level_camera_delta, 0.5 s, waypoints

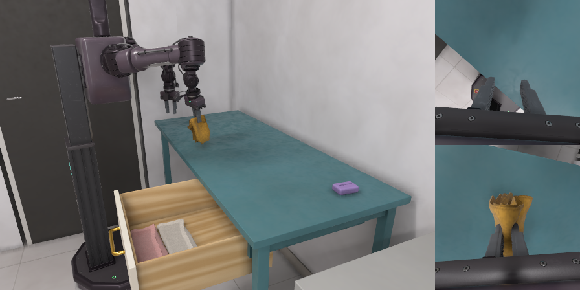R -106 415 1499, 10 97 20, -60 -10 79, 11. L -288 455 1836, 0 100 0, 89 0 -45, 40. Base. Camera 1383, -1 35 94, 100 3 0

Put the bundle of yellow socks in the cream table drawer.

R500500500500500500495 L500500500500500500500 B414389427
